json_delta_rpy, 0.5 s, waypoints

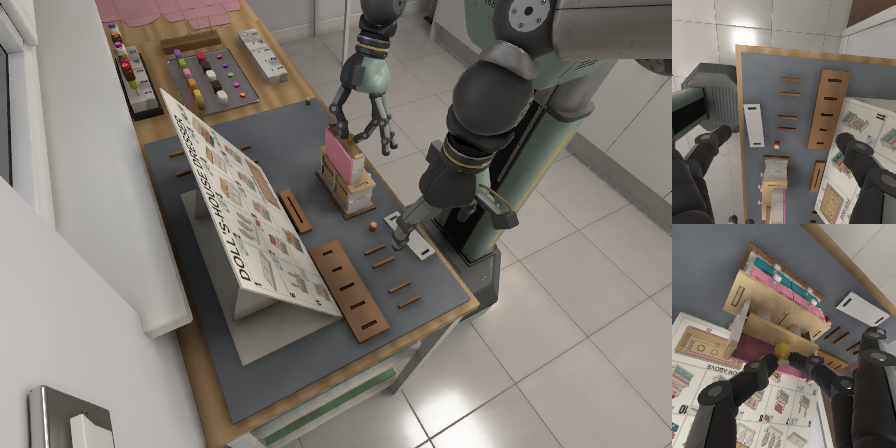R 448 -7 976, 31 26 -92, -63 78 0, 8, tips 0 -14 145, 23 83 143, 0 12 147, -23 79 145. L 459 268 1010, 0 0 -100, 100 1 0, 106, tips 0 63 145, 23 -102 129, 0 -61 147, -23 -103 129. Base. Camera 761 483 1471, -30 -50 -81, -89 46 5

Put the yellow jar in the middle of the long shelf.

{"right": {"position": {"x": 1.2, "y": 1.3, "z": -2.6}, "rotation": {"roll": 0.1, "pitch": -0.1, "yaw": 0.2}, "grip": 0.00, "thumb": {"thumb_x": 0.0, "thumb_y": 6.2, "thumb_z": -2.7}, "index": {"index_x": 0.0, "index_y": 5.1, "index_z": -3.8}, "middle": {"middle_x": 0.0, "middle_y": -9.6, "middle_z": -3.6}, "ring": {"ring_x": 0.0, "ring_y": 0.2, "ring_z": -0.1}}, "left": {"position": {"x": -0.5, "y": -0.1, "z": 0.3}, "thumb": {"thumb_x": 0.0, "thumb_y": 0.1, "thumb_z": -0.1}, "index": {"index_x": 0.0, "index_y": 0.3, "index_z": 0.3}, "middle": {"middle_x": 0.0, "middle_y": 0.2, "middle_z": -0.1}, "ring": {"ring_x": 0.0, "ring_y": 0.1, "ring_z": 0.1}}, "base": {"forward": 0.1, "left": 0.0, "turn_left": 0.0}}
